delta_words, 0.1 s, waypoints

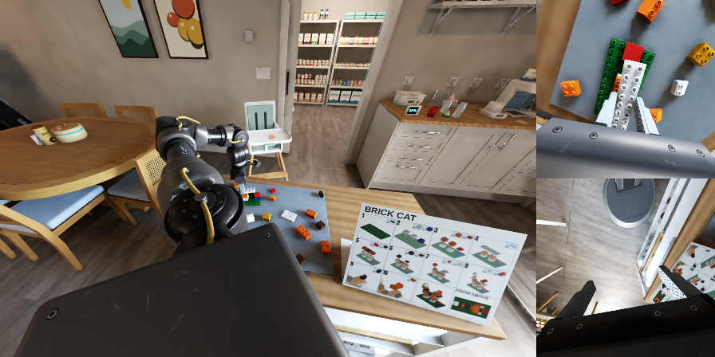R 340 320 -83, 0 100 0, -39 0 92, 110. L -128 598 656, 0 100 0, 15 0 -99, 31. Base. Head 67 39. Camera 690, 0 63 78, 100 0 0

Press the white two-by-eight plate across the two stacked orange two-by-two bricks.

R away 1 L left 25 down 10 away 9 cw 5 close 31 B500500499 E497500
